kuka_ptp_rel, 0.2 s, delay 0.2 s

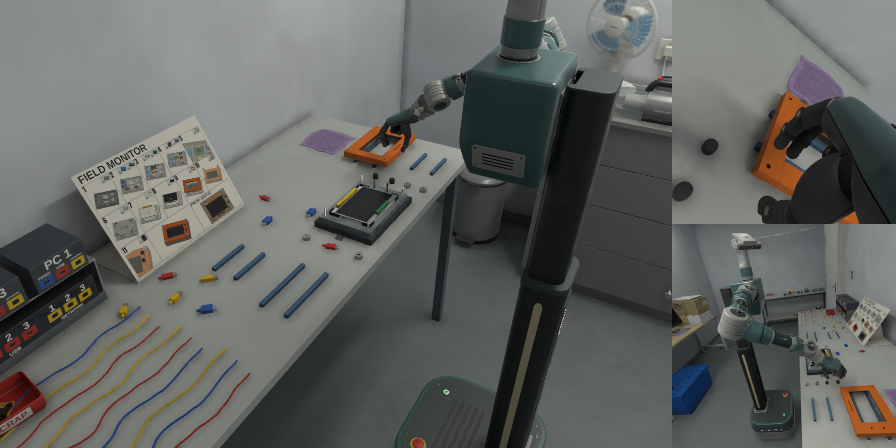R joints 51 83 -86 100 37 -21 55, 487 -415 902, 9 1 -100, 100 -2 9, 44, tips 15 17 124, 23 77 125, 6 76 125, -10 40 66, -22 39 59. Torso joints 801. Base. Camera -195 1072 1715, 43 -70 -57, -86 -51 -2

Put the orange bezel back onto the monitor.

PTP_REL {A1 1.93, A2 -2.38, A3 -0.67, A4 -9.68, A5 22.08, A6 -0.21, A7 -23.23}
GRIP(44.5)
